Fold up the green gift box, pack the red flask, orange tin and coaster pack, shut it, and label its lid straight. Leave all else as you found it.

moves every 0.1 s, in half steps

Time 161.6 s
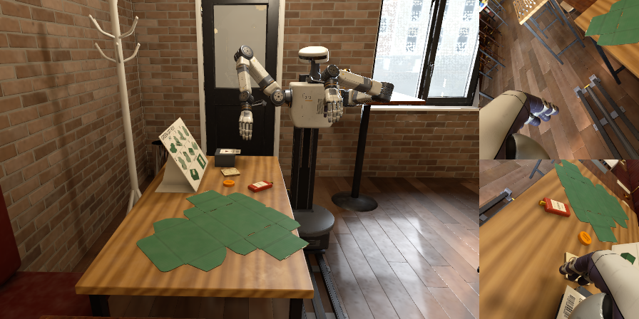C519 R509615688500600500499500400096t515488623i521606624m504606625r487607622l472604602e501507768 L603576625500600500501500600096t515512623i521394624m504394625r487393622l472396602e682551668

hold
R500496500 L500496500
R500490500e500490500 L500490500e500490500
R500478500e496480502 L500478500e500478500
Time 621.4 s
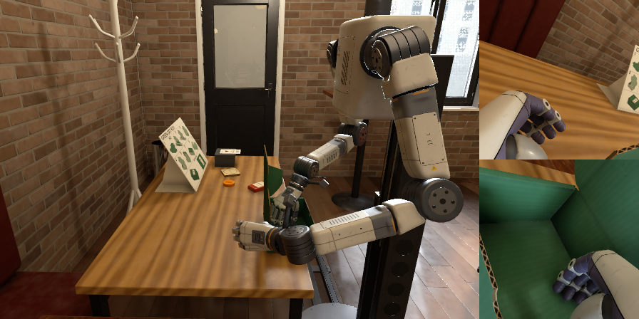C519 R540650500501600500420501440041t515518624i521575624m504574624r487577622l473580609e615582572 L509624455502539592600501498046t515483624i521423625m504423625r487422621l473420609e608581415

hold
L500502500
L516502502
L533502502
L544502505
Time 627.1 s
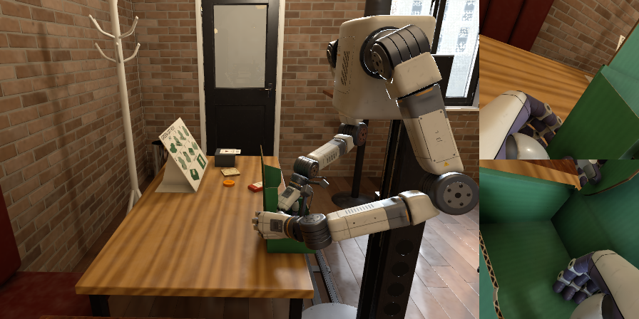C519 R540650500501600500420501440041t515519624i521575624m504574624r487577622l473580609e615582572 L522624468501539592600501498024t515470623i521431625m503433625r487433621l473431609e621579420

L505496426t500514501i500496501m500494501r500493500l500493500
L509492420t501509500i500498500m500495500r500495500l500494500
L516484427t501504500i500498500r500496500l500495500
R510526510 L516478437498502499500t500503500i500495500m501495500r501495500l500495500
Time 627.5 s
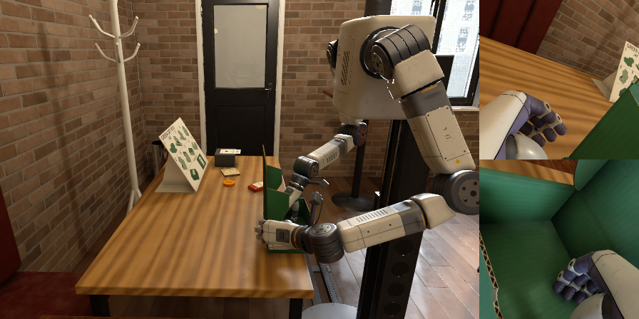C519 R540650500501600500420501440041t515519624i521575624m504574624r487577622l473580609e615582572 L525621453502539592600501498039t515481624i521427625m503427625r487426621l473424609e623575413

R512494511508502493500 L488470459496508499500
R512462511508506493500m500503501 L455464477492514501500t500505500i500494500m500494500r500495500l499495500
R509448504504518498500m500501500 L437460488489520502500m500496500r500496500
R512456501502530501500m501500500r500498500l500498500e549486467 L437462491487520500500t500505500i500495500m500495500r500495500l500495500
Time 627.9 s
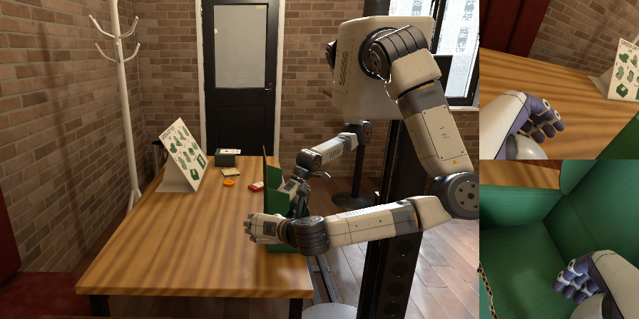C519 R543643502504600502415504447044t515518624i521577625m504577625r487577622l473580609e620581570 L516614448511545588599501487050t515485624i521421625m504421625r488421621l472418609e616574404

R519466501502536501500t500505500i500497500m500498500e546484472 L438462489487520500500r500496500
R519468501500536503500t500502500m500497500r500498500l500497500e539486477 L439462492487520500500t500505500i500495500m500495500r500495500l500495500
R518470503499536502500t500505500i500497500m500499500e537486477 L436462492488520503500
R516472502499536502500t500499500i500499500r500498500l499498500e534486478 L436462492488518503500t500505500i500495500m500495500r500495500l500497500
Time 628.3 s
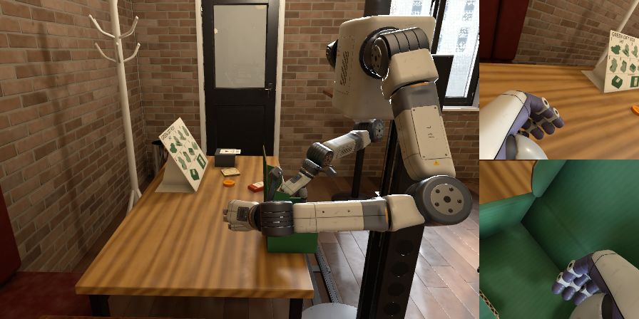C519 R547636502503600501404503472038t515521624i521574625m504575625r487575622l473577609e629578565 L503606445523553581596500473060t515490624i521416625m504416625r488415621l472412609e598573395

R516472502500536503500t500503500i500498500m500499500e528486479 L437462491487518500500l500498500
R516470502500536503500t500500501m500497500r500497500l500498500e524488481 L437462491487520500500t500505500i500496500m500495500r500495500l500496499
R519472504500534503500t500504500i500497500m500499500e522490487 L437460491488520503500i500497500
R524474505500530503500t500502500i500497500m500496500r500496500l500496500e517490497 L437460491488520503500t500505500i500496500m500496500r500496500l500496499
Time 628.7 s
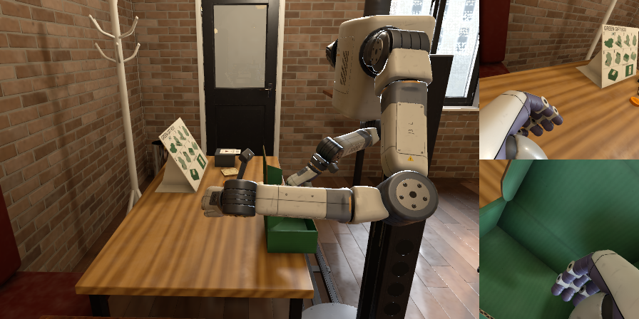C519 R550629503501600500400501497034t515523624i521571625m504573625r487572622l473575609e635575561 L490598443533561572591498459069t515495624i521411626m504411625r488410621l472408608e579569391

R537482510499518502500t500505499i500497500m500498500e510492527 L437462491487520500500t500504500i500496500m500496500r500496500l500497499
R546492514t501511497i500494498m500496499r500496500l500495500e511486546 L436462492487520500500t500505500i500495500m500496500r500496500l500496498
R538522513t500501500i500498500m500499500e508490533 L438462494486518502500t500504500i500496500m500496500r500496500l500496498
R521548505t500506498i500496499m500498499r500495500l500495500e500496513 L442462494488518503500
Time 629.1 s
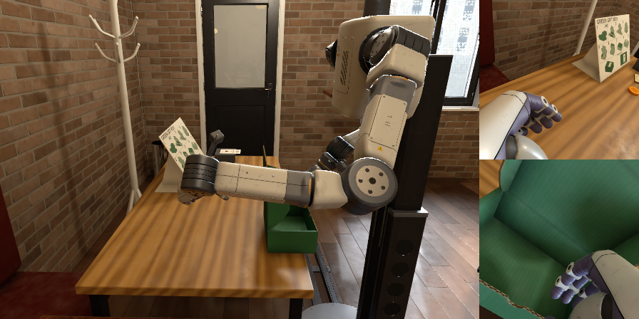C519 R558630505500600500400500502024t516529623i521567625m504570625r487568622l473570609e637573567 L477590441543567560584494447080t515501624i521405626m504406625r487405622l473407608e560564391

R512562501t499498502i500499501m500497501l500497500e493504502 L465478494
R508558499t499500501i500498500m500496500e492504501 L487492498497504500500
R506538499i500499501m500496501
Rt500505499i500497500m500499500 L503500500
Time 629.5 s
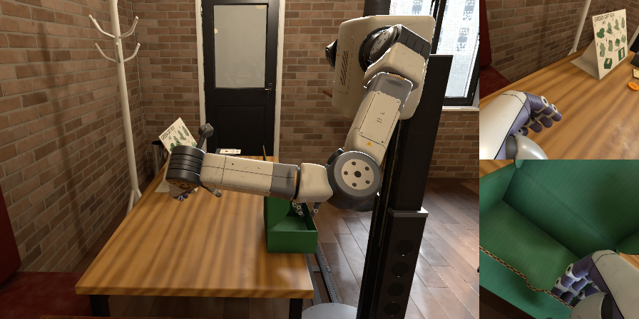C519 R560640505500600500400500502021t515529624i521565625m504566625r487565621l473567609e636573568 L474588440545569557583493444081t515501624i521405626m504405625r487404622l473407608e553561392

Rt501514496i500493498m500497499
Rt500502500i500498500m500499500r500498500l500497500
Rt501506498i500496499m500497499
Rt500495502i500502501m500500501
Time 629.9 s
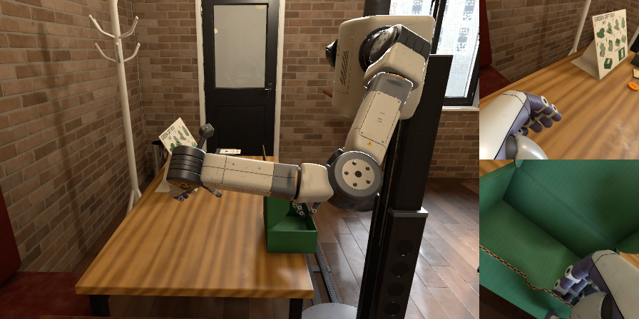C519 R559640505500600500400500502009t516537622i521560624m504563625r487563621l473565609e636573568 L475588440544569557583493444081t515501624i521405626m504405625r487404622l473407608e553561392

Rt501506498i500497499m500498499 L500500500
Rt501510497i500495498m500497499r500497500l500498500
R500502500t502519493i500490497m500494498
Rt502518492i499490496m500494498r500496500l500496500
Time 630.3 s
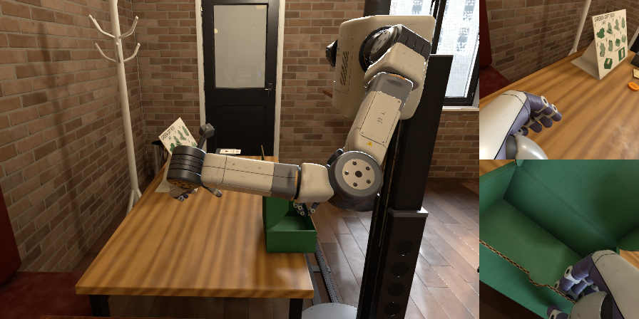C519 R560640505500600500400500502000t516544621i521558624m504559624r487560622l473563609e636573568 L475588440544569557583493444081t515501624i521405626m504405625r487404622l473407608e553561392

Ri499490496r500497500l500496500
Ri499488496m500496499r500496500
Rt502514494r501496498l500498500
Rt502515494i500488496m500496499r501495498
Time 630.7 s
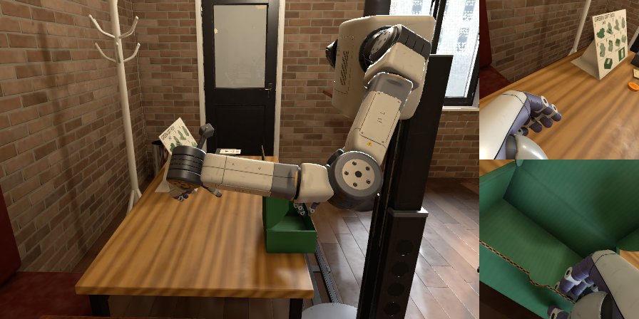C519 R559640505500600500400500502000t516544621i520556624m504558624r487558622l473559609e636573568 L475588440544569557583493444081t515501624i521405626m504405625r487404622l473407608e553561392

R500502500t502517493i500487496m500496499l500498500
Rt502518492i499487495m500495499r500498499l500498500
Ri499487495l500498500
hold
Rt502519491i500486494m501495498
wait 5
L502500501
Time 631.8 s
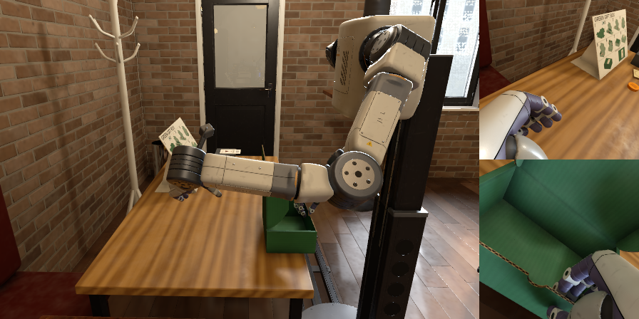C519 R559640505500600500400500502000t516543622i522556624m504557624r487558621l473557609e636573568 L475588440544569557583493444081t515501624i521405626m504405625r487404622l473407608e553561392

hold
L501500498
hold
hold
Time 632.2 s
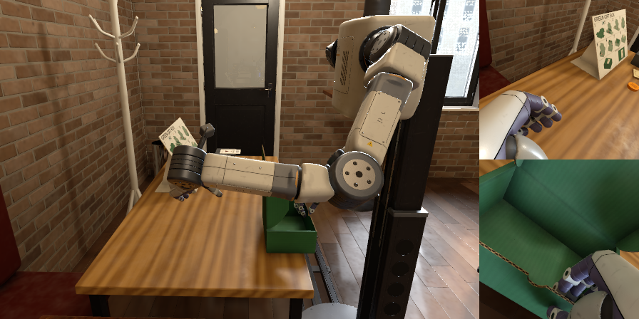C519 R559640505500600500400500502000t516543622i522556624m504557624r487558621l473557609e636573568 L475588440544569557583493444081t515501624i521405626m504405625r487404622l473407608e553561392

R493502500
R483502500
R467502501e465520504
R452502502e444528511
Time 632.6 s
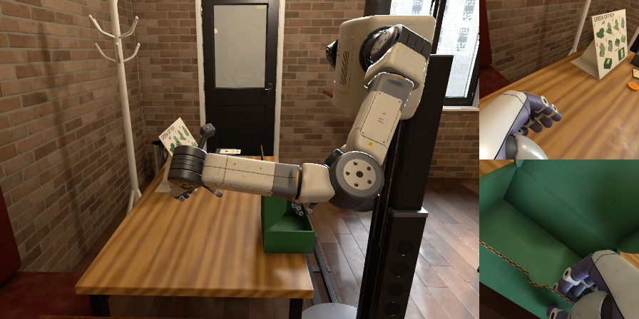C519 R556640505500600500400500502000t516543622i522555624m504557624r487557621l473557609e633575568 L475588440544569557583493444081t515501624i521405626m504405625r487404622l473407608e553561392

R434502501t502520491r500499500l501499500e440530503
R424504501e443528490
R418504499e425528497
R413502500e412528505
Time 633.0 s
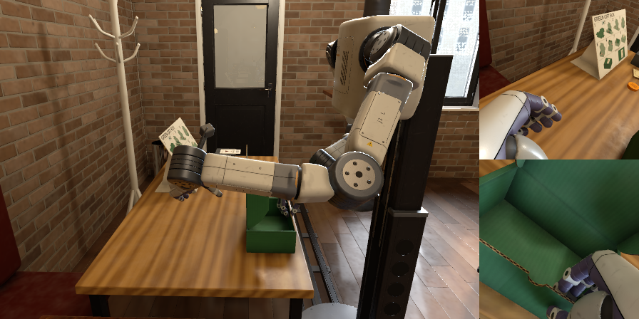C519 R542640505500600500400500502000t516543622i522555624m504557624r487557621l473557609e620581568 L475588440544569557583493444081t515501624i521405626m504405625r487404622l473407608e553561392

R406504503e412526497
R403504503e422520487
R406504503e429514482
R407504501e425512484
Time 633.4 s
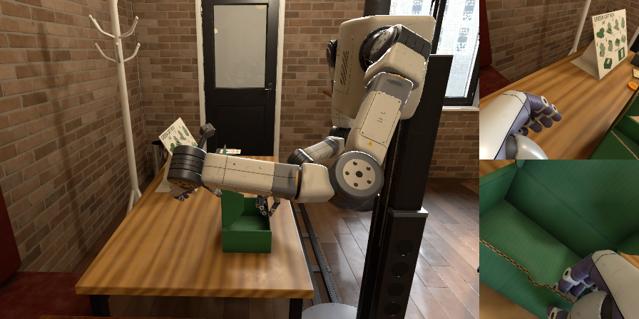C519 R522640505500600500400500502000t516543622i522555624m504557624r487557621l473557609e603585566 L475588440544569557583493444081t515501624i521405626m504405625r487404622l473407608e553561392

R414504501e417508498
R419504502e418502504
R430504503e434498498
R444504501
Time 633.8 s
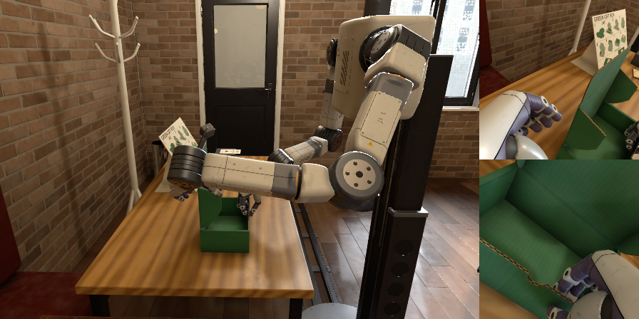C519 R506640505500600500400500502000t516543622i522555624m504557624r487557621l473557609e587586566 L475588440544569557583493444081t515501624i521405626m504405625r487404622l473407608e553561392

R460504500
R474504501
R487504500
Rt503521490i498485494m500495498l499499499
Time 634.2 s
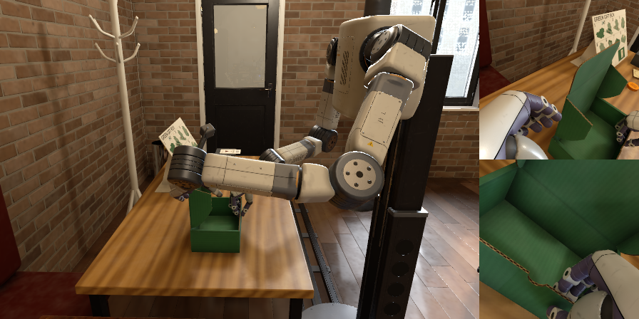C519 R500640505500600500400500502000t516543622i522555624m504557624r487557621l473557609e582586564 L475588440544569557583493444081t515501624i521405626m504405625r487404622l473407608e553561392

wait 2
R500504503t502516493i499488495m500496498r500500501l501500500
R499504504t501510496i499492497m500498499l501500500
Rt500504499i500497499m500499500r500500499l500499500
R499504504501502498500t500499500i500501500m500501500r500501499l499501500
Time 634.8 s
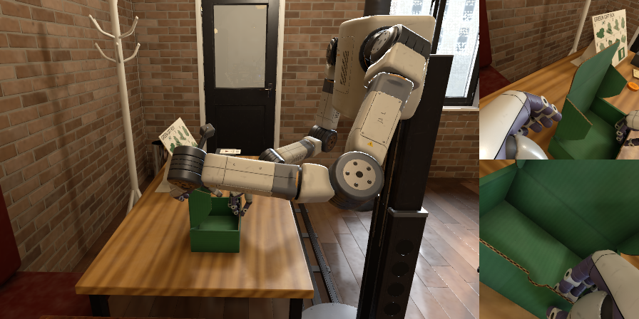C519 R499640505500600499400500502000t516542622i520556625m504557624r487557622l473557609e582586565 L475588440544569557583493444081t515501624i521405626m504405625r487404622l473407608e553561392

R499504504t500498500i500503500m500503500r500503499l499502500
R499500504t500500499i500501500m500501500r500501500l500501500
R500478503t500499500i500502500m500502500r500502500l500503500
R502450501t500493500i500506500m500506500r500506500l500509500
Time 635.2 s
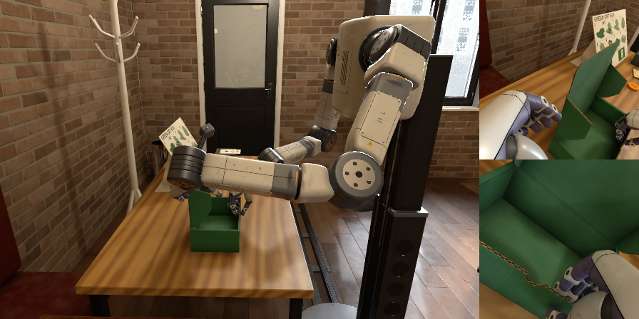C519 R499639506501600500400501503002t516541622i521558625m504559625r487559621l472559609e582586565 L475588440544569557583493444081t515501624i521405626m504405625r487404622l473407608e553561392

R502436501t499490501i500507500l500508500e479494522 L500500500
R502432501t499490502m500505501r500505501l500507500e469492529
R501428506t499491502i500505501m500505501r500505501l500506500e477494521
R506424509t500491501i500506500m500506500r500506500l500507500e489496512
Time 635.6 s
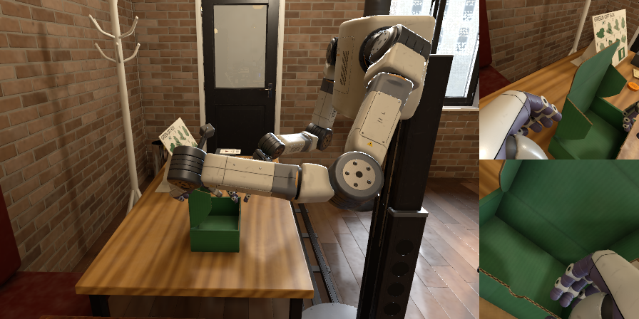C519 R499625506500600500400500503021t515530624i521565625m504566625r487566622l473568609e578585569 L475588440544569557583493444081t515501624i521405626m504405625r487404622l473407608e553561392

R506420512t500493500m500506500r500505500
R507422510t500495500i500504500
R506422512t500495500i500504500m500504500r500504500l500504500
R504422511t500494500i500506500m500505500r500506500l500505500
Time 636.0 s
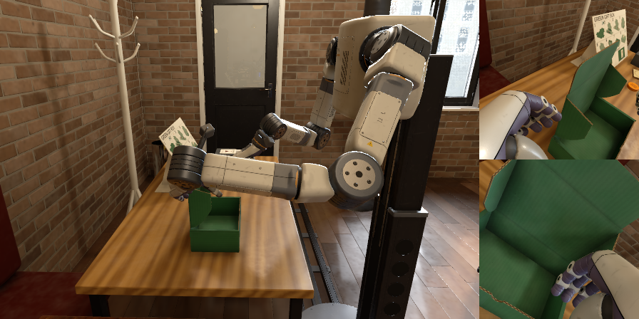C519 R501608509500600500400500503034t515522624i521571625m504572625r487572622l473574609e576584570 L475588440544569557583493444081t515501624i521405626m504405625r487404622l473407608e553561392

R504422511m500505500l500505500
R504420511t500495500i500505500m500505500r500505500l500505500e469494495
R507420510t500496500i500504500m500504500r500504500l500504500e465494494
R506426509
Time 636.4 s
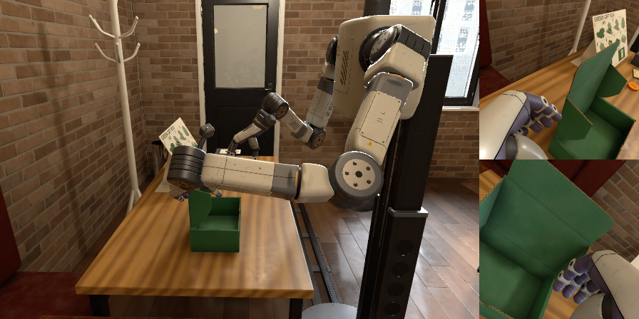C519 R502591511500600500400500503047t515516624i521578625m504578625r487578622l473581609e570583569 L475588440544569557583493444081t515501624i521405626m504405625r487404622l473407608e553561392

R504454505
R500484503
hold
hold
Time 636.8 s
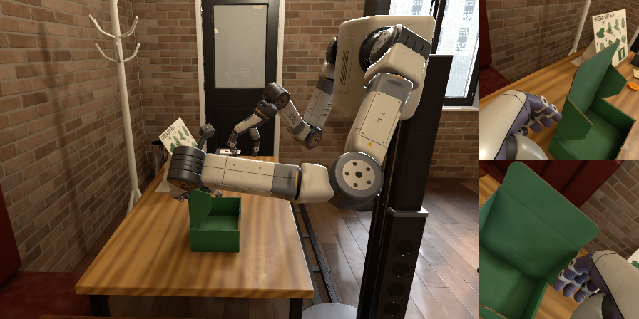C519 R502585512501600500400501503049t515515624i521579625m504579625r487580622l473582609e567583567 L475588440544569557583493444081t515501624i521405626m504405625r487404622l473407608e553561392

hold
hold
R500504500 L500504500
R500512500e502512501 L500512500e500512500
R500526500e500526500 L500526500e500526500
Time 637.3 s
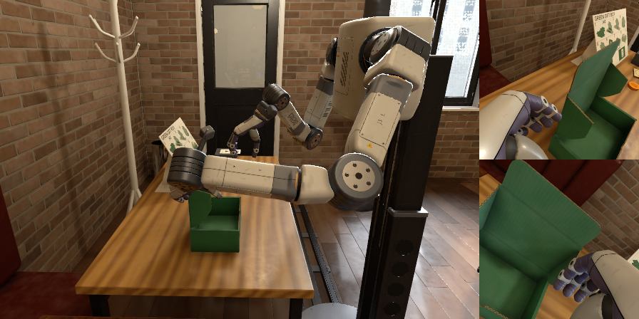C519 R502587512501600500400501503049t515515624i521579625m504579625r487580622l473582609e568583567 L475590440544569557583493444081t515501624i521405626m504405625r487404622l473407608e553562392

R500540500e500538500 L500538500e500540500
R500548500e503544502 L500548500e500544503
R500552500e505544504 L500552500e500546503
R500550500e503544502 L500550500e500544503
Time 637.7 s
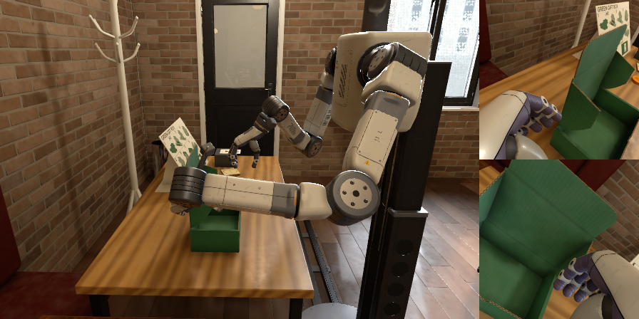C519 R502597512501600500400501503049t515515624i521579625m504579625r487580622l473582609e568592568 L475600440544569557583493444081t515501624i521405626m504405625r487404622l473407608e553570393

R500544500e502544501 L500544500e500542500
R500542500e500544500 L500542500e500542500
R500542500e500544500 L500542500e500542500
R500542500e500542500 L500542500e500542500
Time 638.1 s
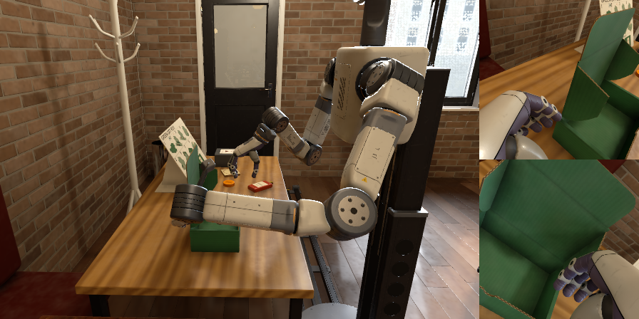C519 R502606512501600500400501503049t515515624i521579625m504579625r487580622l473582609e568601568 L475609440544569557583493444081t515501624i521405626m504405625r487404622l473407608e553580393

R500540500e500542500 L500542500e500542500
R500540500e498542499 L500540500e500542500
R500542500e500542500 L500542500e500542500
R500542500e500542500 L500542500e500542500
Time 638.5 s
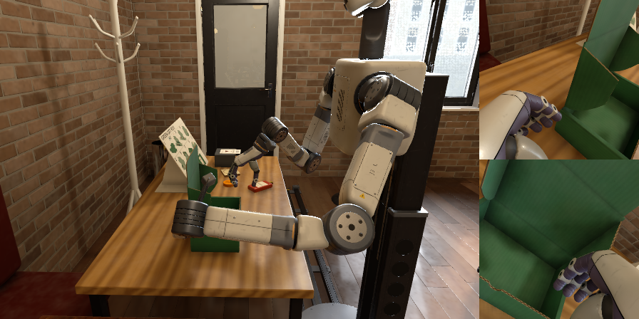C519 R503615512501600500400501503049t515515624i521579625m504579625r487580622l473582609e568610568 L475618440544569557583493444081t515501624i521405626m504405625r487404622l473407608e553588393

R500540500e498542499 L500540500e500542500
R500536500e497542498 L500536500e500542497
R500528500e491540496 L500528500e498538496
R500514500e494524498 L500514500
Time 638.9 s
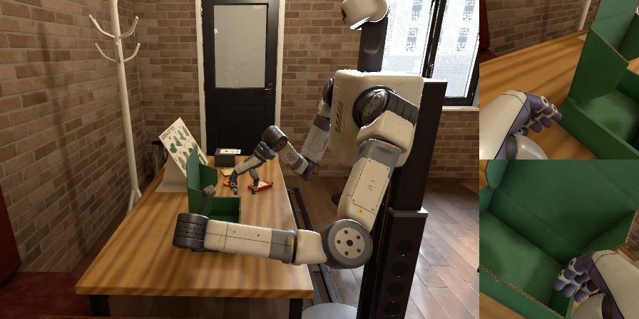C519 R503622512501600500400501503049t515515624i521579625m504579625r487580622l473582609e568619568 L475625440545569557583493444081t515501624i521405626m504405625r487404622l473407608e553597392

hold
hold
hold
hold
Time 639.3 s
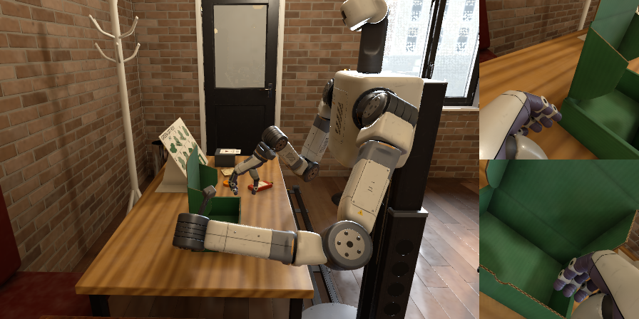C519 R503622512501600500400501503049t515515624i521579625m504579625r487580622l473582609e567620567 L475625440544569557583493444081t515501624i521405626m504405625r487404622l473407608e553598392

R498502506
R491504538
R484506575
R481508596
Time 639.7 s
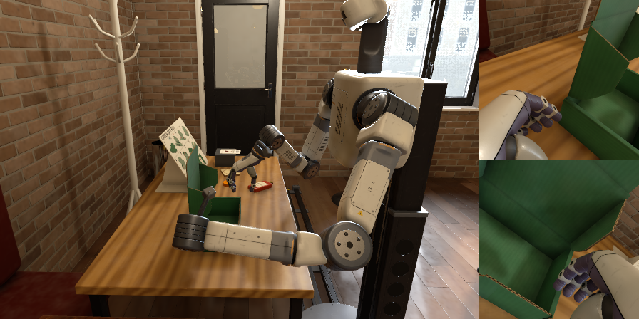C519 R500623522501600500400501503049t515515624i521579625m504579625r487580622l473582609e569619573 L475625440544569557583493444081t515501624i521405626m504405625r487404622l473407608e553598392

R479508599
R480506597
R480506595
R479506596e526472572
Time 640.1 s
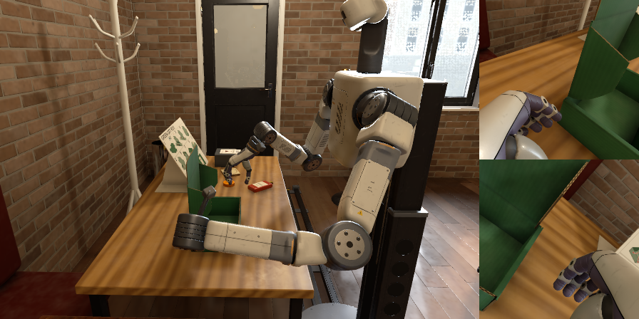C519 R496624543501600500400501503049t515515624i521579625m504579625r487580622l473582609e575615588 L475625440544569557583493444081t515501624i521405626m504405625r487404622l473407608e553598392

R480508595t500497500i500502500m500502500r500502500l500502500
R482508589
R484510583t500495500i500504500m500504500r500504500l500503500
R485510574l500503500
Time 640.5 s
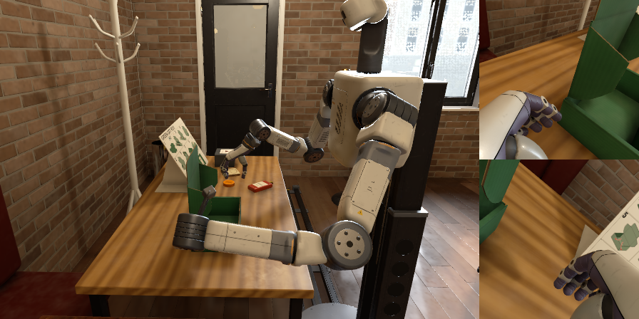C519 R492626561501600500400501503056t515511624i521582625m504582625r487583622l473585609e580609601 L475625440544569557583493444081t515501624i521405626m504405625r487404622l473407608e553598392

R485512571t500495500i500505500m500505500r500505500l500504500
R485512571l500501501
R485512571t500496500i500505500m500505500r500505500l500504500
R485510571t500497500
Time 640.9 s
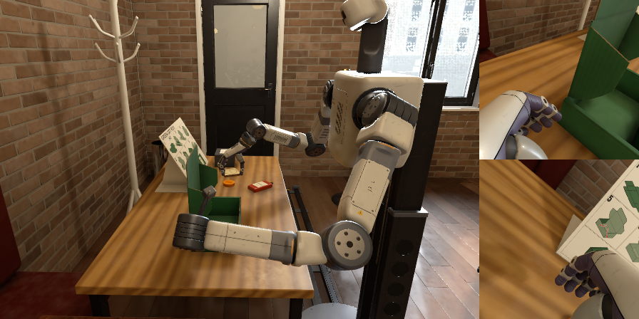C519 R489628576501600500400501503066t515507624i521587625m504588625r487588622l473589609e584604608 L475625440544569557583493444081t515501624i521405626m504405625r487404622l473407608e553598392

R485510571t500495500i500505500m500505500r501505500l500505498
R485512571502498501500
R486512569t500495500i500504500m500504500r500504500l499505498
R486512572500500500500t500496500i500503500m500504500r500503500l499506498
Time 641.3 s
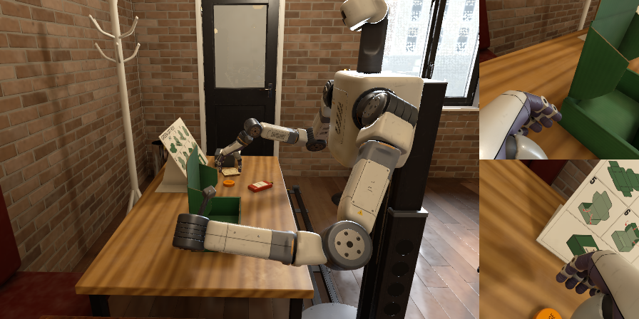C519 R485631591500600500400500502076t515501624i521592625m504592625r488593622l473591608e587600613 L475625440544569557583493444081t515501624i521405626m504405625r487404622l473407608e553598392

R487510568l499505498
R491506543
Ri500501500r500501500
hold
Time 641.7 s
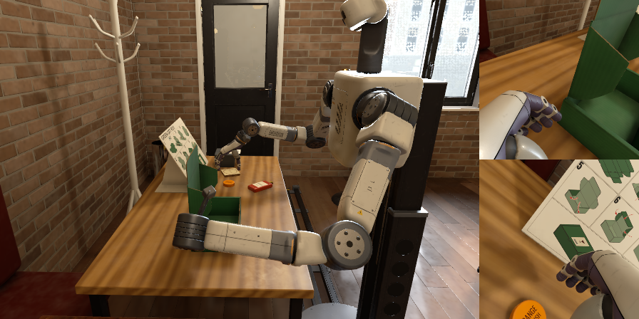C519 R484632599501600500400501502080t515499624i521594625m504595625r488595622l473593608e587597616 L475625440544569557583493444081t515501624i521405626m504405625r487404622l473407608e553598392

hold
R501522498t500504500i500497500m500499500r500498500l500501500
R500544497t501510501i500494501m500497500r500496500l500499500
R500552497t500505500i500497500m500498500
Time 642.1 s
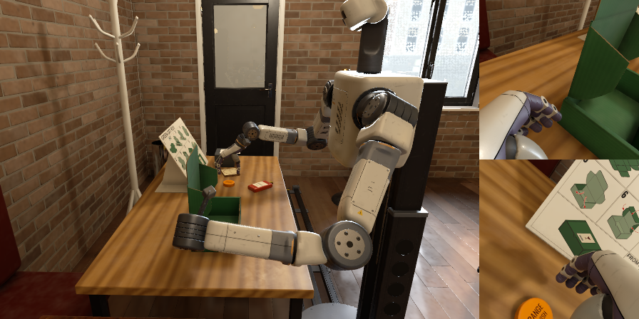C519 R484637598501600500400501502071t515505625i521590626m504593625r488592622l473593608e588599615 L475625440544569557583493444081t515501624i521405626m504405625r487404622l473407608e553598392

R498548499t501513500i500493500m500495500
R500544500t500497500i500501500m500498500
R500540500
R500538500i500503500
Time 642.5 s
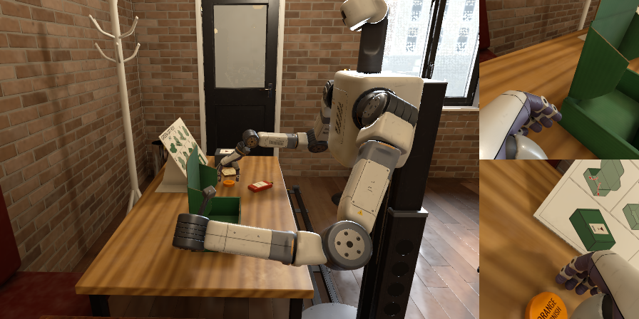C519 R484646598501600500400501502070t515505625i521590626m504590625r488591622l473592608e589601612 L475625440544569557583493444081t515501624i521405626m504405625r487404622l473407608e553598392

R501534498
R500520500
hold
R500500500
hold
R500500500
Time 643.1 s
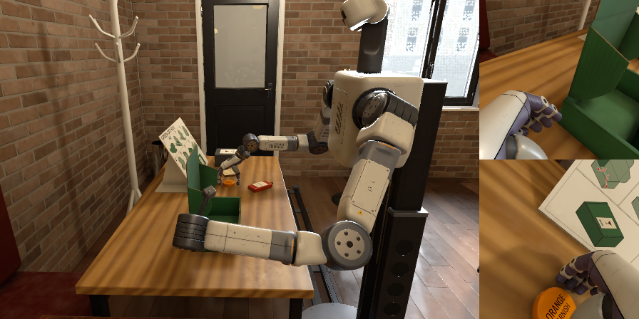C519 R484650598501600500400501502072t515503625i521590626m504590625r488591622l473592608e589603611 L475625440544569557583493444081t515501624i521405626m504405625r487404622l473407608e553598392

hold
hold
R499500502
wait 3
Rt500510500i500489500m500488500r500488500l500490501
hold
Rt500510500i500489500m500488500r500488500
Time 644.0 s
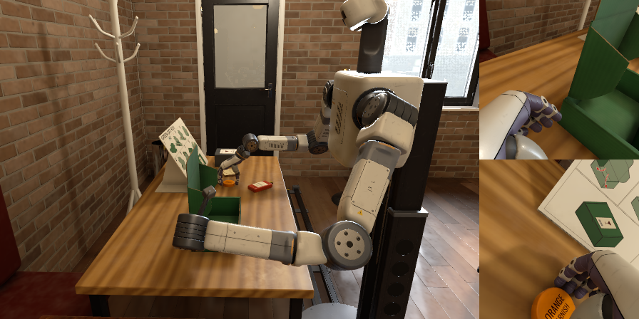C519 R484650598500600500400500502056t515510625i521582626m504581625r488582622l473584609e589602611 L475625440544569557583493444081t515501624i521405626m504405625r487404622l473407608e553598392

Rt500508500m500495500r500495500l499494500
Rt500498500i500499500m501500500r500495500l499493500
Rt500504499i500497499m500499499
Rt500511498i500494499m500497499
